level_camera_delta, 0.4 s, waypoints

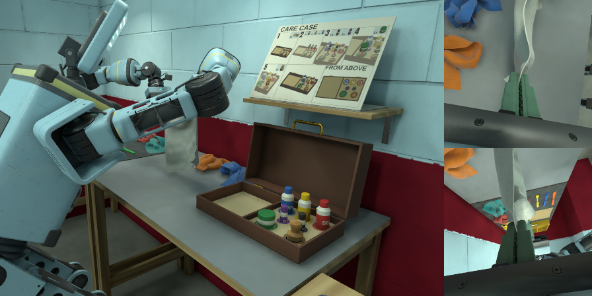R -110 133 1241, -49 69 54, -74 0 -67, 2. L -238 210 1373, 36 84 -40, -75 1 -67, 2. Base. Camera 477, 1 25 97, 100 -3 0

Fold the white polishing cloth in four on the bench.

R507514494514501513498 L492475516521500518498
